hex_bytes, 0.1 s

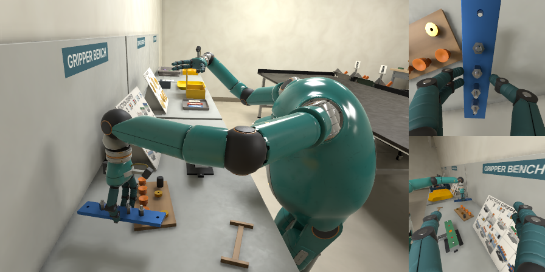R -68 156 1317, -41 13 -90, -91 -3 41, 126, tips 0 -75 146, 12 74 147, -12 74 147. L -192 441 602, 0 100 -1, -17 -1 -98, 44, tips 0 31 145, 12 -31 147, -12 -31 147. Base. Camera 536, 2 35 94, 100 -5 0

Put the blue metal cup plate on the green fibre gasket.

80080080080080080000080080080080080080080080080083272578C818805896C45800800800800800800800800800800800800
